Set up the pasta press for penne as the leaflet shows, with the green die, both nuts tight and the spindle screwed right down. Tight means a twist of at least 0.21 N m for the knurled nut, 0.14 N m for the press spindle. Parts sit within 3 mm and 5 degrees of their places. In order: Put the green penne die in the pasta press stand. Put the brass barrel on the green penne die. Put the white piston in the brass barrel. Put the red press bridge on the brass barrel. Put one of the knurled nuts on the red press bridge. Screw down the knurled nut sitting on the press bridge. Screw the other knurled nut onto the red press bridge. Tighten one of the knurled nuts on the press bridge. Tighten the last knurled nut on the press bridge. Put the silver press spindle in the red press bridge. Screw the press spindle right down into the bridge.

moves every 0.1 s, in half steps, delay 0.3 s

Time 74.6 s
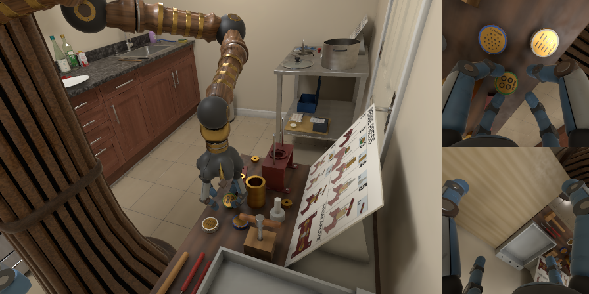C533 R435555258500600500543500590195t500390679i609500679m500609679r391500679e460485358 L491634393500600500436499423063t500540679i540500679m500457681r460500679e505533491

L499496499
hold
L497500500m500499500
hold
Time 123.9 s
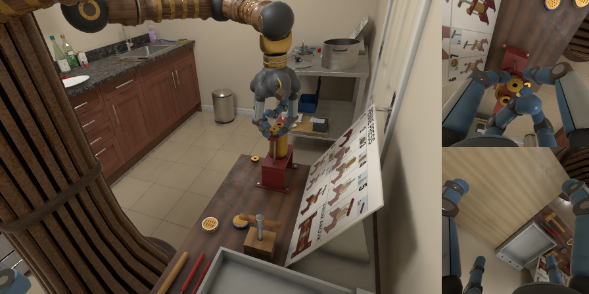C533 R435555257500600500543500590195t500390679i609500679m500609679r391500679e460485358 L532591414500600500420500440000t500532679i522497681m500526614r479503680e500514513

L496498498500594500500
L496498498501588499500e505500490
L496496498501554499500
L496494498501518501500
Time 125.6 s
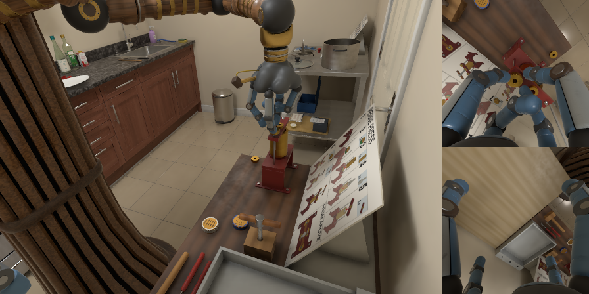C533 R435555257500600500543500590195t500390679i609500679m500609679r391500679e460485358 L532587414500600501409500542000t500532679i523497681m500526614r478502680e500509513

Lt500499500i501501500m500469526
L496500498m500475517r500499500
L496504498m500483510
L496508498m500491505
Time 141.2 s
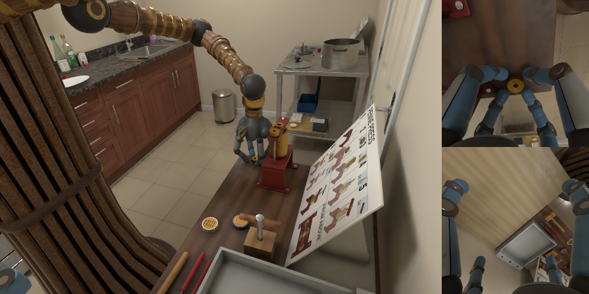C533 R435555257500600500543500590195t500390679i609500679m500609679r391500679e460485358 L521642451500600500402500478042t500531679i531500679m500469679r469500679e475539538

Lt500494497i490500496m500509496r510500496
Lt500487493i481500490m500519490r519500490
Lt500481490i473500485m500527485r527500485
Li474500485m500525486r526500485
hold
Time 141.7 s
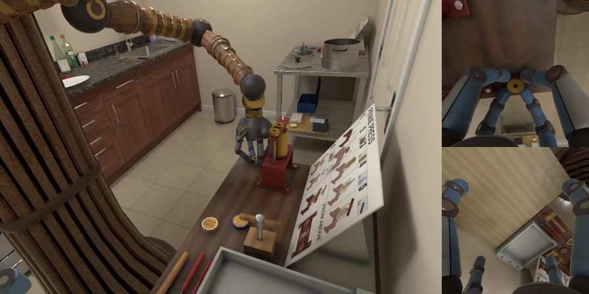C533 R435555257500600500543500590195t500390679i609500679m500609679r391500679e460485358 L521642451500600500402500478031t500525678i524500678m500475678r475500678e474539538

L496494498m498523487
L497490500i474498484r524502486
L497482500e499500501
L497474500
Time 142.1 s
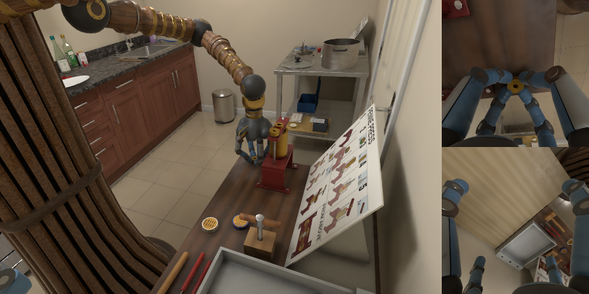C533 R435555258500600500543500590195t500390679i609500679m500609679r391500679e460485358 L521642451500600500402500478023t500522677i521501677m502479676r479499676e474539538

L499466499
L499458499
L496456498
L496456498t500483491i474497484m496522487r524503486
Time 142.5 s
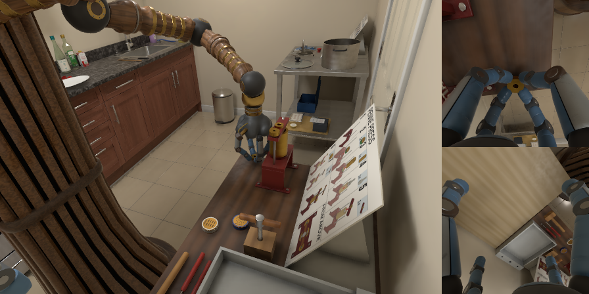C533 R435555258500600500543500590195t500390679i609500679m500609679r391500679e460485358 L521639451500600500402500478023t500522677i522501677m502479676r479499677e474538539

L499456499
L499456499e503486503
L497456500
L497456500
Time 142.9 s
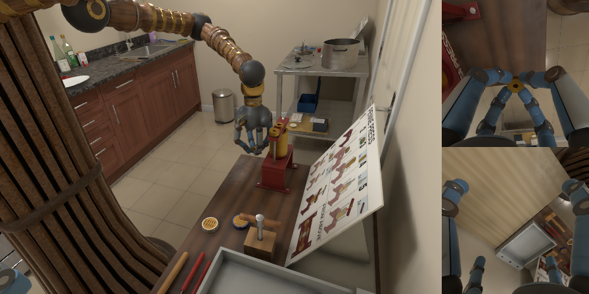C533 R435555257500600500543500590195t500390679i609500679m500609679r391500679e460485358 L521630451500600500402500478023t500522677i521501677m502479676r479499677e475532540

L499456499
L496458498500496500500i474497484r525504485
L497456500500482500500
L497456500500464500500
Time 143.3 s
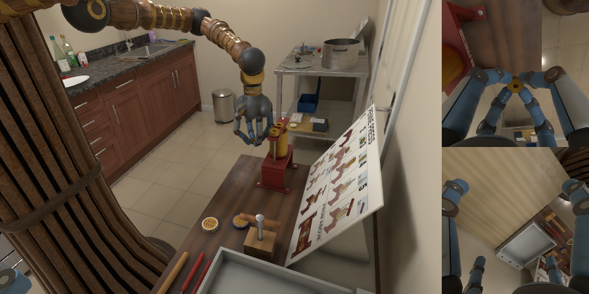C533 R435555258500600500543500590195t500390679i609500679m500609679r391500679e460485358 L521620451500600500402500478023t500522677i521500677m501479676r478500677e475528542

L499456499500444500500e499504501
L499458499500432500500
L496458498500428500500
L496456498500428500500
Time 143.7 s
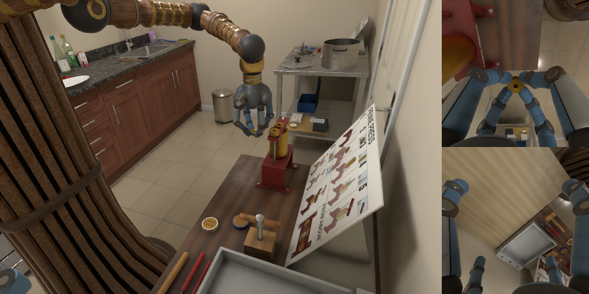C533 R435555257500600500543500590195t500390679i609500679m500609679r391500679e460485358 L521611451500600500407500464023t500522677i521500677m500479676r478500677e475523543

L497456500500428500500
L497456500500426500500e501504499
L497456497500426500500e503506497
L497458497500428500500e506502495
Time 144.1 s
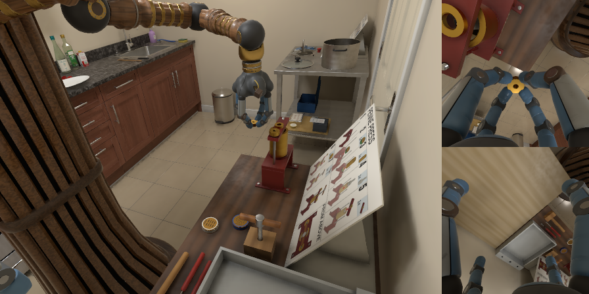C533 R435555258500600500543500590195t500390679i609500679m500609679r391500679e460485358 L521602451500600500439500421023t500522677i521500677m500479676r478500677e474524544

L499458499500428500500e507496493
L497456500501428501500e507494496
L497456500501428501500e509492495
L497456497500426500500e509490495
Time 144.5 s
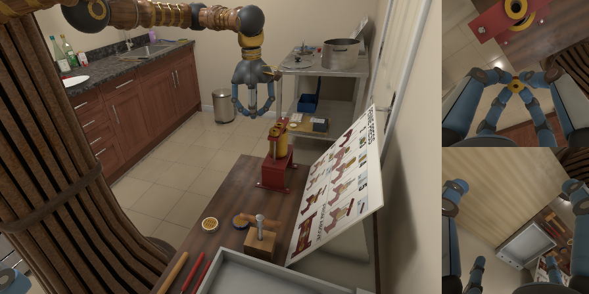C533 R435555258500600500543500590195t500390679i609500679m500609679r391500679e460485358 L521592451500600499491500400023t500522677i521500677m500479676r478501677e473524544

L497456497500426500500t500483490i475498485m497522488e509490495
L500458497500428500500e513490488
L507462493500428500500e518490484
L516466488500426500500e522480483
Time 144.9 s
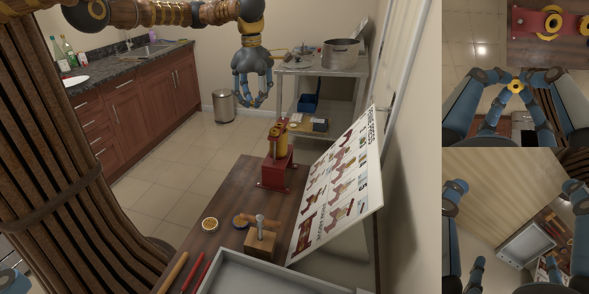C533 R435555257500600500543500590195t500390679i609500679m500609679r391500679e460485358 L521583451500600500547500411023t500522677i521500677m500479676r478501677e474522544

L525480486501426501500e528452480
L531494483501428501500e530460476
L532504482501428499500
L531510480500428497500
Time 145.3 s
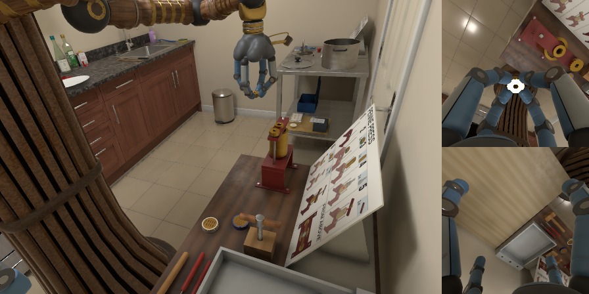C533 R435555258500600500543500590195t500390679i609500679m500609679r391500679e460485358 L523575449500600500587500451023t500522677i521500677m500479677r478501677e477519542

L531514480499428499500
L529516482499428499500
L531518483501428499500
L529518482501430499500
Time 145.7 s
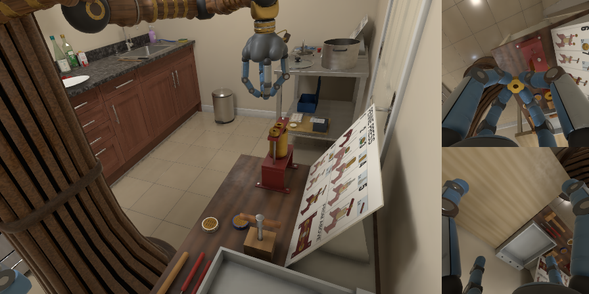C533 R435555257500600500543500590195t500390679i609500679m500609679r391500679e460485358 L531576446500600501600500505023t500522677i521500677m500479677r478501677e482514537

L526520484499440499500
L522524486499454499500e514526477
L518526490501474499500e513528478
L513526491m497522487r526502484e511518482
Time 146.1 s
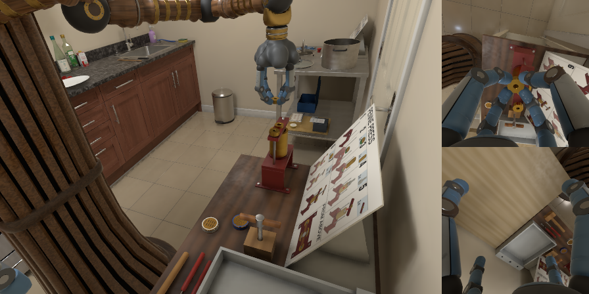C533 R435555258500600500543500590195t500390679i609500679m500609679r391500679e460485358 L539580442499600501582500557023t500522677i521500677m500479677r478501677e487517532

L506522495
L500516497
L497510497
L496504498499500499500
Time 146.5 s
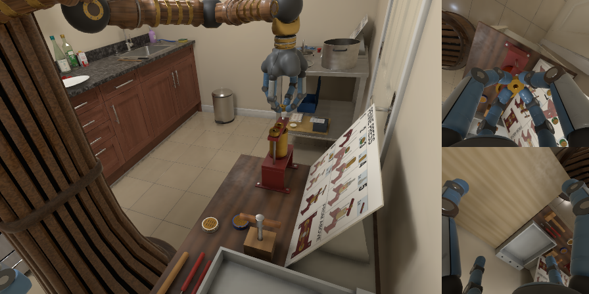C533 R435555258500600500543500590195t500390679i609500679m500609679r391500679e460485358 L543586440499600501567500574023t500522677i521500677m500479677r478501677e489521528

hold
hold
hold
L497498500
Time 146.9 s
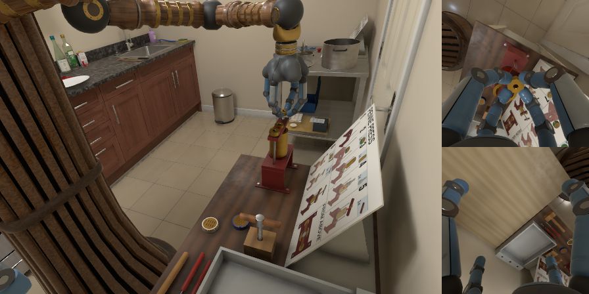C533 R435555258500600500543500590195t500390679i609500679m500609679r391500679e460485358 L544589439500600501568500574023t500522677i521500677m500479677r478500677e489523528

L497500500
L496502498
L496504498
L497504500
L497504500500506500500
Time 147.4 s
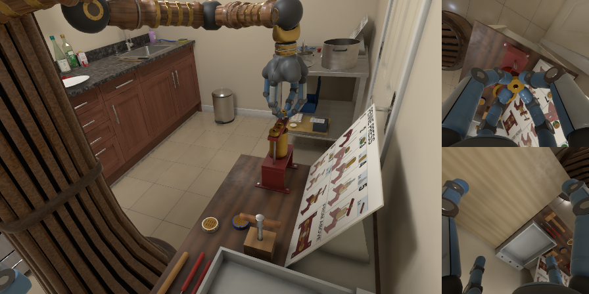C533 R435555257500600500543500590195t500390679i609500679m500609679r391500679e460485358 L544590439500600500568500574023t500522677i521500677m500479677r478500677e489523528

L497502500500534500500
L496500498500566500500
L496500498500580500500i476500485m498522487
L496500498500582500500
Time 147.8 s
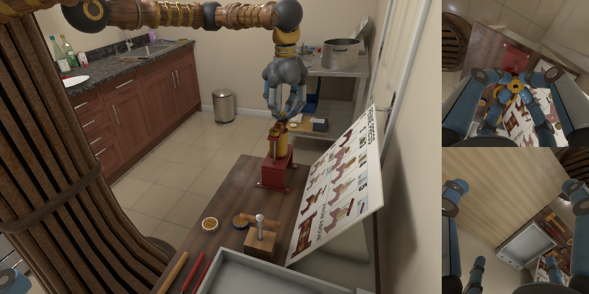C533 R435555258500600500543500590195t500390679i609500679m500609679r391500679e460485358 L544591439500600500572500570023t500522677i521499677m499479677r478500677e489524528

L496500498500580500500
L496500498500580500500
L496500498500582500500e503496497
L496498498500576500500
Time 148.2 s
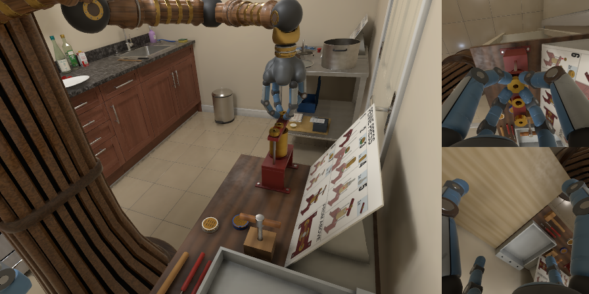C533 R435555258500600500543500590195t500390679i609500679m500609679r391500679e460485358 L544591439500600500597500524023t500522677i521499677m499479677r478501677e489520528

L496496498500546500500
L497494497
hold
L496494498
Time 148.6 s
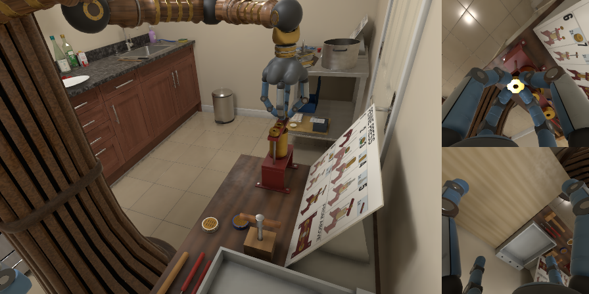C533 R435555258500600500543500590195t500390679i609500679m500609679r391500679e460485358 L544591439500600500592500461023t500522677i521500677m500479677r478501677e489518529

hold
Li476501485r526501484
Lt500487493i481500490m499517491r520501489
L499494496t500495498i493500497m500506497r507500497
L502494496t500501500i500499500m500499500r500501500
L507494493t500501500i501500500r499501500
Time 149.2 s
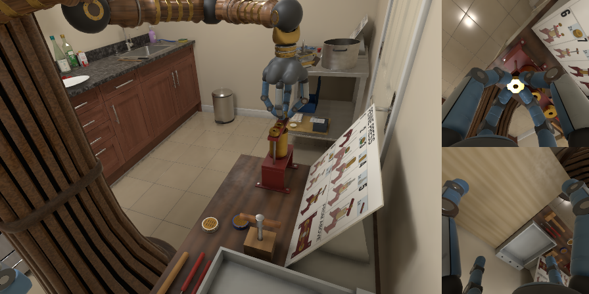C533 R435555258500600500543500590195t500390679i609500679m500609679r391500679e460485358 L544591439500600500591500459023t500522677i521500677m500479677r478501677e489517529

L515494489t500502499i501500499m499499499r498501499
L519498488t500503500i501501499m499501499r497500500
L519500488t500507500i506501499m499500497r493500500
L521502487t500512501i513500501m499497497r488500501
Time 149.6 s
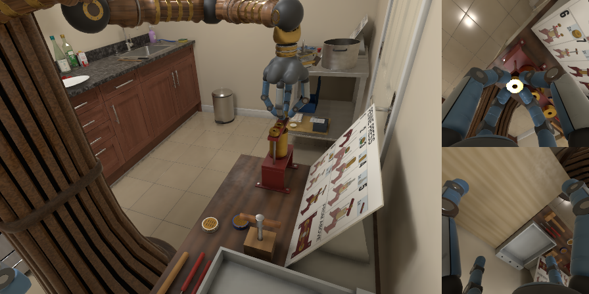C533 R435554258500600500543500590195t500390679i609500679m500609679r391500679e460485358 L544591439500600500591500459028t500523677i523499678m501475678r477500678e490517528

L521506487t500517501i518500501m499493496r483500501
L524506503t500514501i516500501m498495496r485500501
L529502517i510500501
L535500512
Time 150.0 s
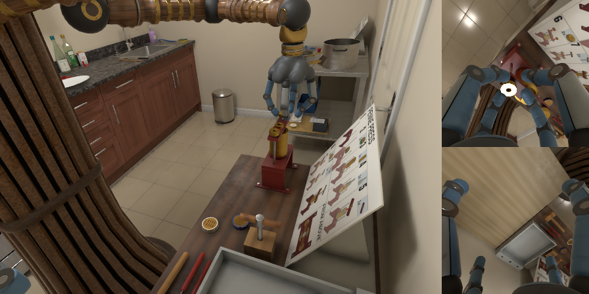C533 R435554258500600500543500590195t500390679i609500679m500609679r391500679e460485358 L548590437499600500591501459051t500530678i528500677m501459681r471501677e492517525

L536500495m501508498
L532496476t500501500i501500500m500511498r499499500
L523494460m497513498
L500490441m495512498
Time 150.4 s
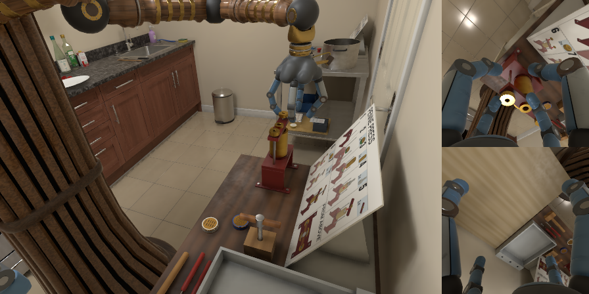C533 R435555257500600500543500590195t500390679i609500679m500609679r391500679e460485358 L553591439499600500591501459077t500544679i543500678m499447678r457501678e493517523

L475490436
L456498475m498500501e499516499
L446506521m500496502e480518531
L461508546
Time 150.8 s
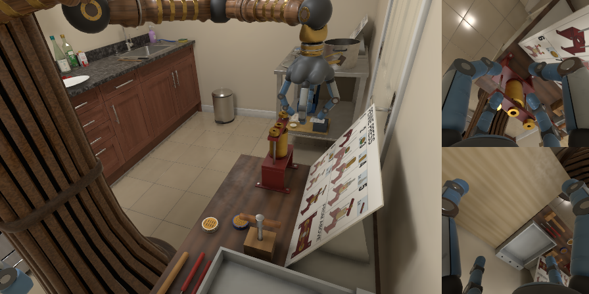C533 R435555258499600500543500590195t500390679i609500679m500609679r391500679e460485358 L560590431499600500591501458067t500545679i544500679m501458676r456500678e498516516

L483504550m501497502
L507502544m504496502
L525500534m509497502
L536500513m510503500
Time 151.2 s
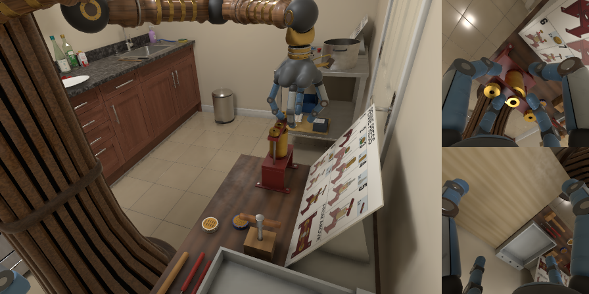C533 R435554257500600500543500590195t500390679i609500679m500609679r391500679e460485358 L551591432501600500591500459067t500545679i544500679m496458677r456500679e495517521

L540500494m507508498
L534496475m503510498
L522492462m499511497
L500488443m498510498
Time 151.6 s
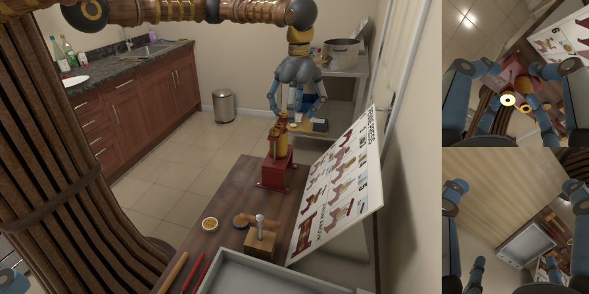C533 R435554258500600500543500590195t500390679i609500679m500609679r391500679e460485358 L554592439499600500591500459078t500545679i544500679m500447681r456500678e493517523

L478488436m494507498
L456498472m494501500
L447506518m496497501
L461506546m498495501
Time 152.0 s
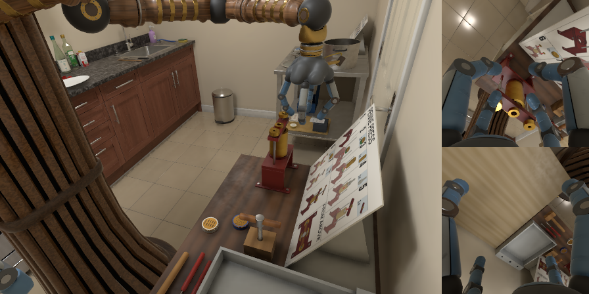C533 R435555258499600500543500590195t500390679i609500679m500609679r391500679e460485358 L559591432499600500591501458066t500545679i544500679m507459677r456500678e498516516

L483502550m499495501
L507500544e488512516
L526500535m508497501e497510503
L537500515m506503500e509500486
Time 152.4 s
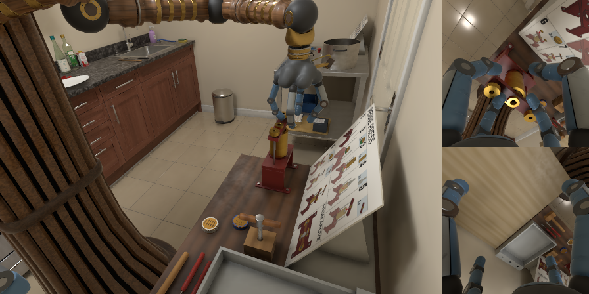C533 R435555257500600500543500590195t500390679i609500679m500609679r391500679e460485358 L550591432501600500591500459065t500545679i544500679m496460678r456500679e495517521

L539500492m507507499
L533496473m504509498
L523492460m501511498
L502488442m498510498
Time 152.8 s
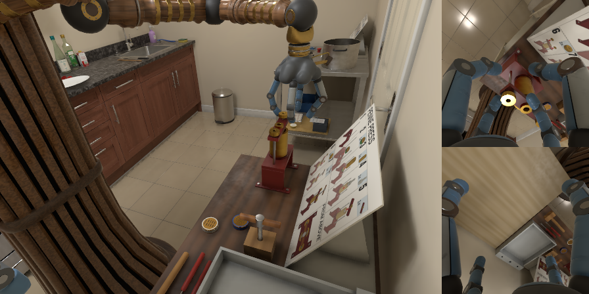C533 R435554258500600500543500590195t500390679i609500679m500609679r391500679e460485358 L554592439500600500591500459078t500545679i544500679m499447680r456500679e493518524

L478488436m494507499
L456498472m492501500
L448504517m496497501
L462506545m498496501
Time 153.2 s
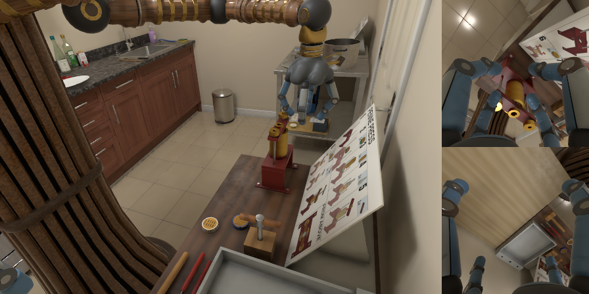C533 R435555258499600500543500590195t500390679i609500679m500609679r391500679e460485358 L560591434499600500591501459069t500545679i544500679m509456678r456500679e498516516

L483502550
L507500544m504495501
L526500535m509496501
L537500515m510502499
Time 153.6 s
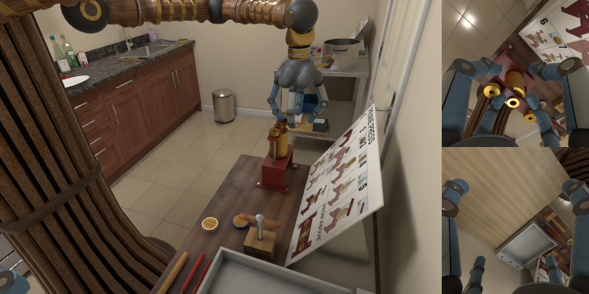C533 R435555257500600500543500590195t500390679i609500679m500609679r391500679e460485358 L551591432501600500591500459066t500545679i544500679m496459678r456500679e495517521

L540498494m507507498
L534494475m504510498
L522490462m500510498
L500488443m498509498e525506456
